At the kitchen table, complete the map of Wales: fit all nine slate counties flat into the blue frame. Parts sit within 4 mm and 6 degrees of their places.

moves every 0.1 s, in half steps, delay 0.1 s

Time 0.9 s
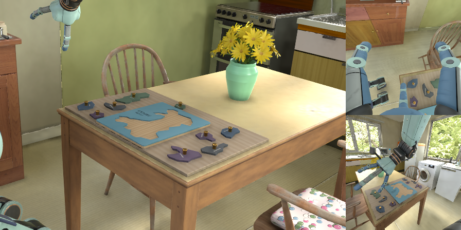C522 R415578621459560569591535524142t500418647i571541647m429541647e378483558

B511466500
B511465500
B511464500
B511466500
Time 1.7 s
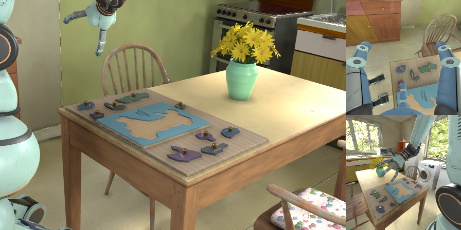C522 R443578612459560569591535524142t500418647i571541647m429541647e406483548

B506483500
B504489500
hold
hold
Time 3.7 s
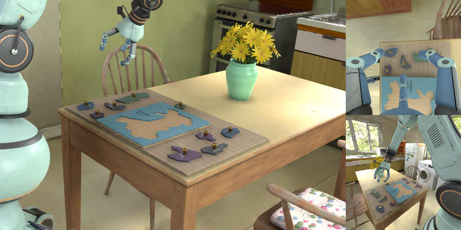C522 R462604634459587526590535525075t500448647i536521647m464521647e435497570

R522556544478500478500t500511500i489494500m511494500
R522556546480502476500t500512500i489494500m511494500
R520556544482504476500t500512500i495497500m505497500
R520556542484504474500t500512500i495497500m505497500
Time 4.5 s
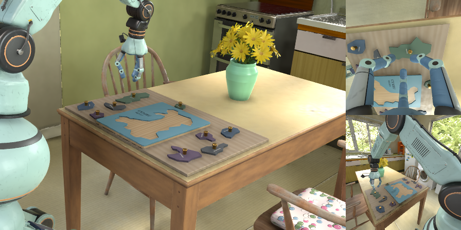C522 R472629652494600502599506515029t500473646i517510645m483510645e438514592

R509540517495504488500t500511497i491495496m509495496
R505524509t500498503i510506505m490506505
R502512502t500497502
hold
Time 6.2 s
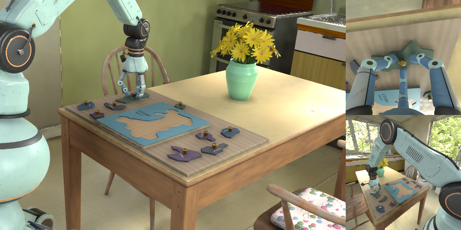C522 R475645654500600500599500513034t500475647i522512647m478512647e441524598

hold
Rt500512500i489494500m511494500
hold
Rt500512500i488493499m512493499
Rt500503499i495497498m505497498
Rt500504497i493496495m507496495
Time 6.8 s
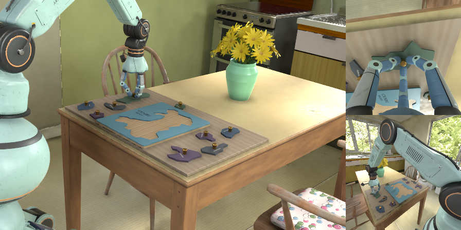C522 R475645654500600500599500513012t500486647i512507647m488507647e441524598

Rt500508494i488493491m511494492
Rt500509495
Rt500507497i492495495m507496496
Rt500506497
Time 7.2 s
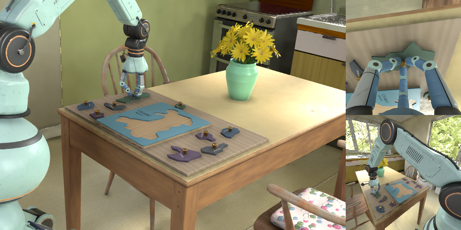C522 R475645654500600500599500513009t500486645i511506645m490506645e441524598

hold
hold
R500484500
R502470496
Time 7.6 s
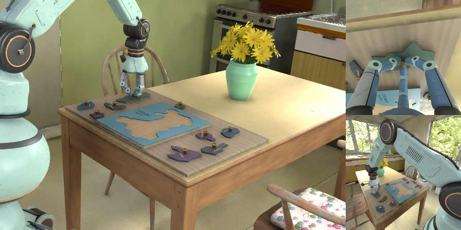C522 R475645654500600500599501513010t500486645i511507645m489506645e441523598

R505456484
R513450469500502500500t500507496i492494495m508495495
R523464442500504500500t500509495i490493494m509494494
R533482419500504500500t500510495i489492493m511493493
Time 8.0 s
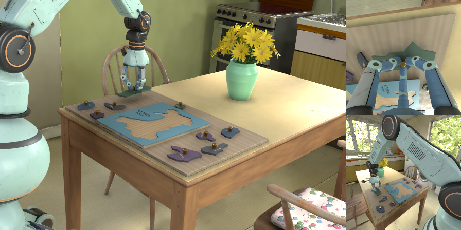C522 R477636649500600500599500513010t500486645i511506645m490506645e440516592

R539492407500506500500i488492493
R539498403498506500500
R539500403498506500500t500510495
R539500403500506500500
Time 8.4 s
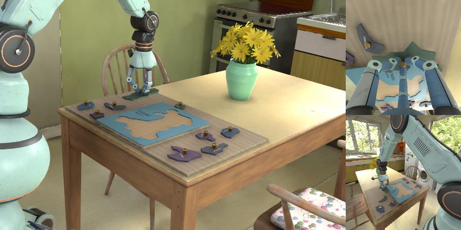C522 R485634628500600500600500508009t500486645i511506645m490506645e443509582

R541500403500506500500
R541498403498506500500
R539498403498506500500
R539500407498504500500
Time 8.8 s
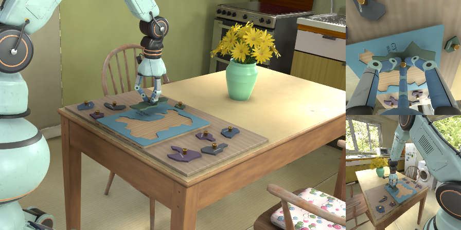C522 R493634607499600501600501504009t500486645i511506645m490506645e447506573

R539502405498504500500
R536506413498506500500
R526516432
R516524459500502500500
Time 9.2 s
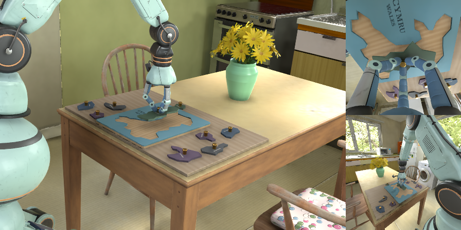C522 R501635587499600500600501500009t500486645i511506645m490506645e451505566

R508524481
R503520494
R500512500
hold
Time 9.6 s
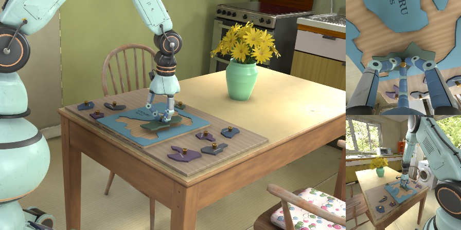C522 R503641583499600500600501499009t500486645i511506645m490506645e454508566

R500500500
Rt500511495i489491493
hold
hold
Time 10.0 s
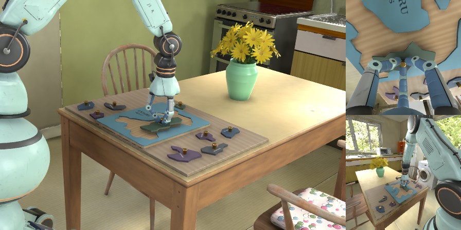C522 R503641583499600500600501499009t500487645i511506645m490506645e455508566

R500500502
R498502502500502504500
R498506502
R500508500500500502500
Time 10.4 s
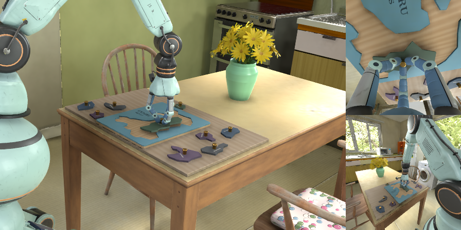C522 R502641584497600500600503499009t500487645i511506645m490506645e455509567

R500508500
R500508500
hold
R500502500t500511494m509493495
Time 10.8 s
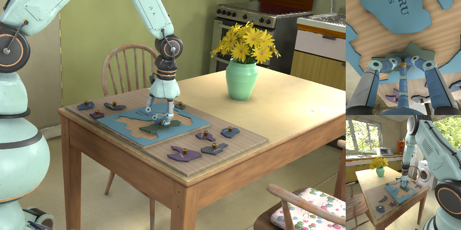C522 R502643584497600500600503499009t500487645i511506645m490505645e456510567

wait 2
R500498500t500506497i494496497m505496497
R500496500t500500501i500499500m501500500
R500496500t500498500i502501500m498501500
R500494500t500496500i504502500m497502500
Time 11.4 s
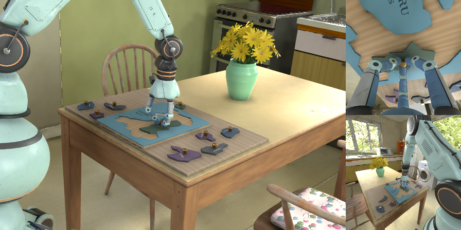C522 R502643584497600500600503499011t500485646i512506646m489506646e456509567

R500484500t500491500i508505500m491505500
R502474498t500490500i509505500m491506500
R513466489t500493501i507504501m493505501
R526462478m496503501
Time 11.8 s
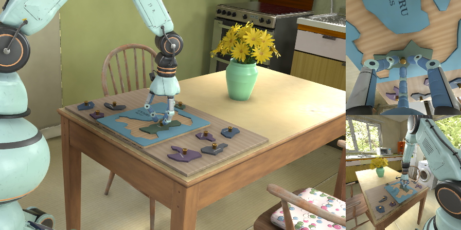C522 R503639583497600500600503499029t500476646i519511646m481511645e454507565

R548472460500498500500i501501501
R569486444498496500500
R582496433498496498500i500501500
R582500433
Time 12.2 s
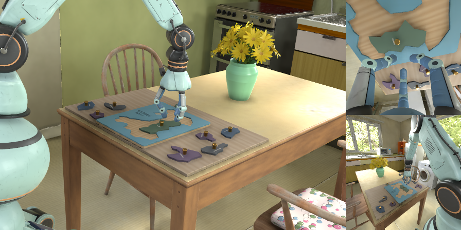C522 R515634573497600500600503501034t500475647i522512647m479512646e459509560

R585500431500498498500
R582504435
R578512437500496498500
R571518442
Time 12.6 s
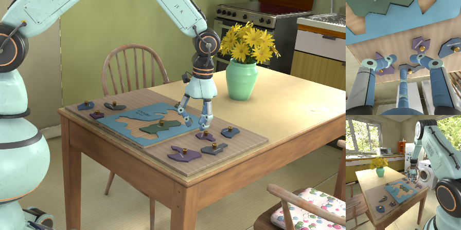C522 R533634559498600500600502502034t500475647i522513647m479512646e469517552

R554522455498498498500
R530524475m499500500
R513516489
R504508498
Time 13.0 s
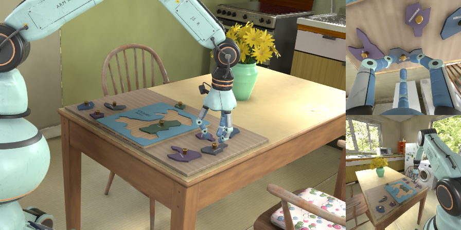C522 R543639550498600500600502504034t500475647i522513647m478512646e475523549

hold
hold
hold
hold
R498510502t500506500i495497500m505498500
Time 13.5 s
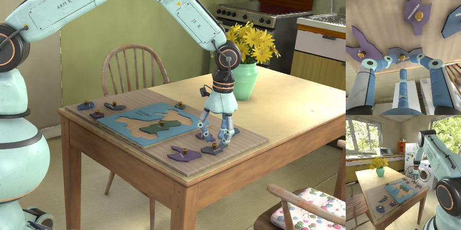C522 R544640550499600500600501504034t500475647i522513647m478512646e475524549

R494520503t500513500i490494500m510495500
R496522504t500513500i490494500m510494500
R500520502t500506500i491494500m510494500
R500514500t500502500i495497500m504497500
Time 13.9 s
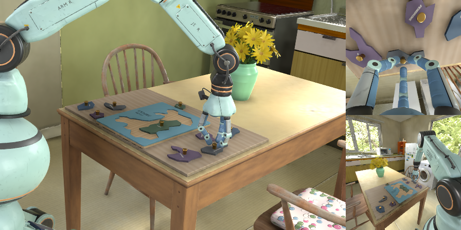C522 R543643551499600500600501504014t500487647i513508647m486508647e477525550

R500508500t500502499i499499499m501499499
Rt500507497i493497496m506497496
Rt500512494i487493492m512494492
Rt500514493i484491490m516492490
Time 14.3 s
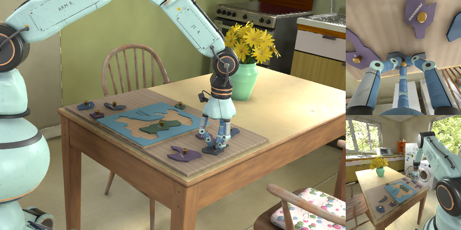C522 R543644551499600500600501504009t500488646i511506646m488506646e477526550

Rm515492491
Rt500512494
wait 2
R500488500
R498470500500498500500
R486454505500490500500
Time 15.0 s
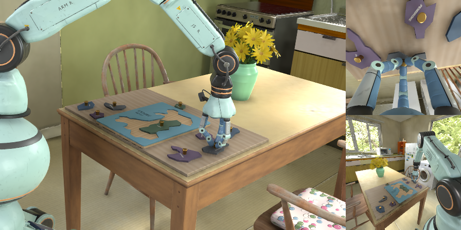C522 R543642551499600500600501504008t500489646i511506646m489506645e476524550

R467448509500478500500
R440462519500458500500
R417480527500440500500
R405492532500432502500
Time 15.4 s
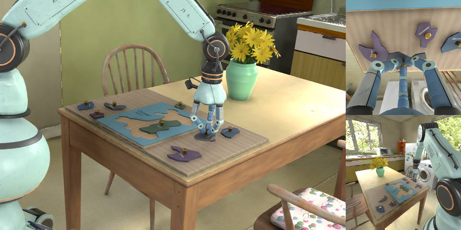C522 R531634555500600500594501534008t500489646i511506646m489506645e466513552

R401498531500430502500
R401500531500428502500
R403500531500428500500
R403500531500430500500
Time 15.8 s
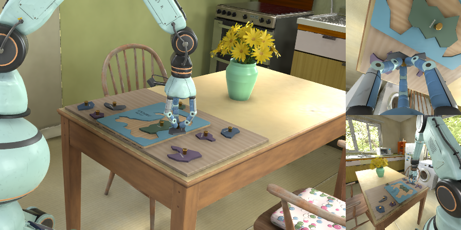C522 R509633562500600500563501578008t500489646i511506646m489506645e454503556

R401500531500430502500
R405502530500432502500
R411506528500436502500
R434516522500450502500
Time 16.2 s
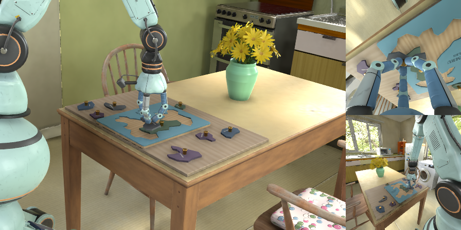C522 R488634568500600499516501599008t500489646i511506646m489506645e444497559

R457524514500468502500
R479524506502486502500
R494520501
R500512500500500500500
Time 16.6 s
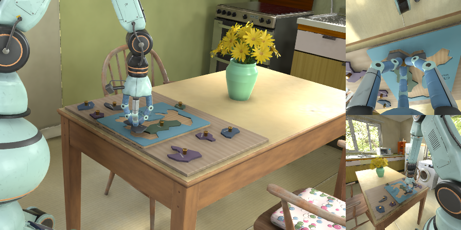C522 R482639570499600500501500600008t500489646i511506646m489506645e445498561

R502506500
hold
R500500500
hold
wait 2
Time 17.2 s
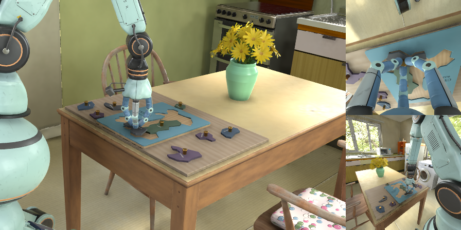C522 R482640570499600499501501600008t500489646i511506646m489506645e445499561

R500502500
R500506500500498500500
R500508500
R500508500
R500506500
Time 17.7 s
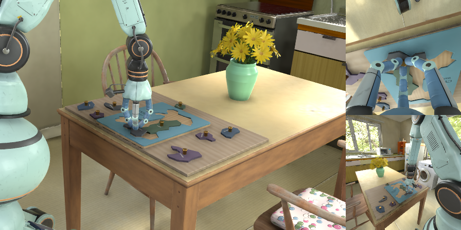C522 R482642570499600499500501600008t500489646i511506646m489506645e446500562

R500506502
Ri484493491m515493492
hold
hold
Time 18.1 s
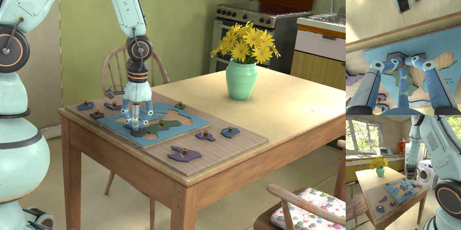C522 R482642570499600499500501600008t500489646i510507646m489507646e447500562

R500500500t500509496i488494494m512494494
R500498500t500503499i496498498m504498498
R500496500t500499500i501500500m499500500
R500494500t500497500i503501500m497501500
R500484500t500495500i504502500m496502500
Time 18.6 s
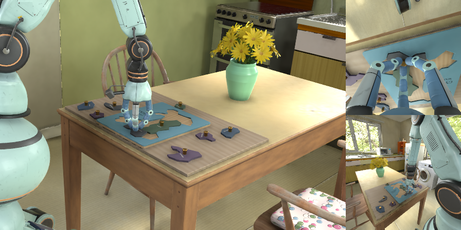C522 R482642570499600499500501600011t500488647i512508646m487507646e446500562

R498474500t500486500i511506500m489506500
R489466509t500488500i509505500m492505500
R478462522500498500500
R458472540
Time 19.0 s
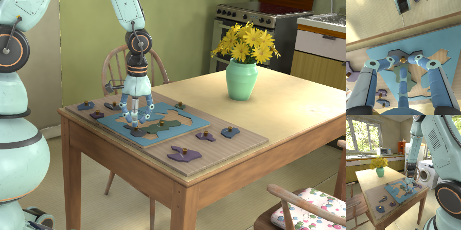C522 R480635572499600500500500600032t500476647i520512646m479512646e440495560

R441486557500496500500
R432496566
R432500568500496502500
R430502568500496502500
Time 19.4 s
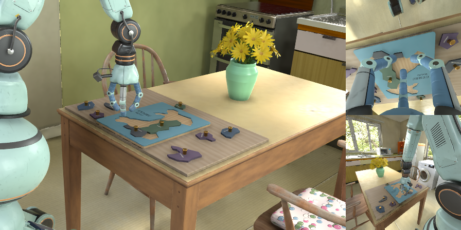C522 R468633584500600499497501600035t500474646i522513646m478513646e432493564

R430502568502496500500
R432510564502496500500
R436520561502496502500
R454526546
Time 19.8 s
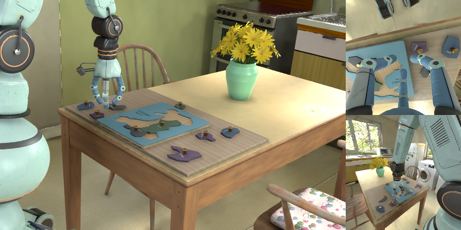C522 R453634599500600499494501600035t500474646i522513646m478513646e427494570

R473526528
R489518511
R498508504
R500504500
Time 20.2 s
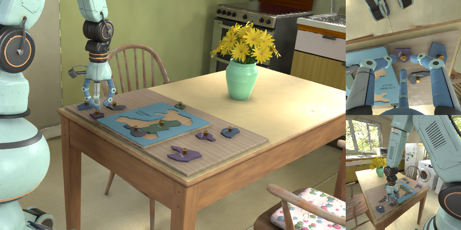C522 R447639604499600499494501600035t500474646i522513646m478513646e428497574

hold
hold
hold
R500510500t500511500i490494500m509495500
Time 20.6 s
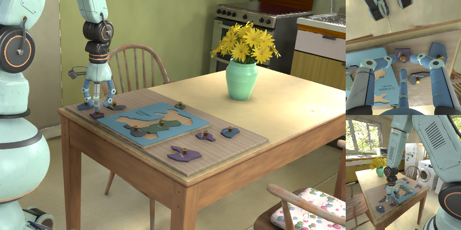C522 R447639604499600499494501600035t500474646i522513646m478513646e428497575

R498520500
R498524500t500512500i490494500m510494500
R500520500t500501499i498499499m502499499
R500514500t500505498i493496497m507496497
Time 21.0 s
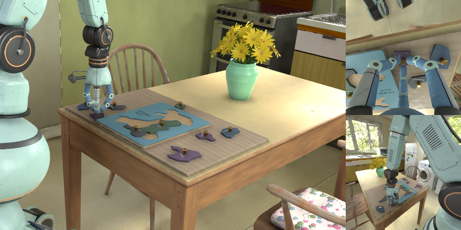C522 R447644604499600499494501600013t500486646i512507646m487507646e430500578

R500508500t500510495i488493493m512493493
Rt500514494i484490491m516491491
hold
Rm514492492
Ri486492492
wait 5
R500486500
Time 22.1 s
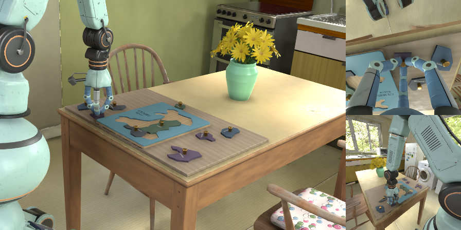C522 R447644604499600499494501600009t500488645i510506645m489506645e431500578

R502472498
R511458489500506500500
R526454478500516500500
R548466462500528500500
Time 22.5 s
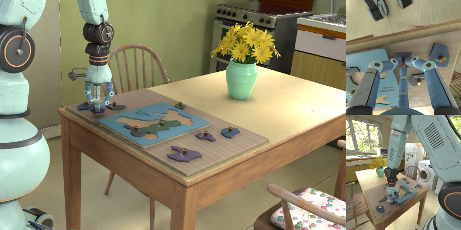C522 R449638602499600499497501600009t500488645i510506645m489506645e428495571

R565482446498538500500
R574492438498544500500
R576498437500548500500
R578500435500548500500
